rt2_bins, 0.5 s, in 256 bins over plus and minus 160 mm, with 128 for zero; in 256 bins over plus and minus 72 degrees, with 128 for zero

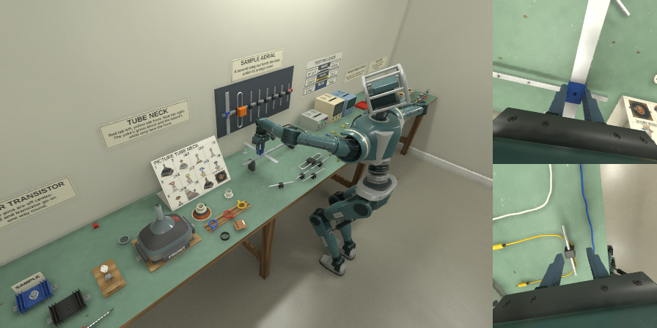R 263 -564 101, 0 0 -100, -100 3 0, 44. L 544 357 158, 1 0 -100, 1 100 0, 29. Base. Camera -409 1395 1113, 58 -55 -60, -69 -73 1

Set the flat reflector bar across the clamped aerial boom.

0 128 128 128 128 128 128 154 128 128 128 128 128 128 209 138 161 127
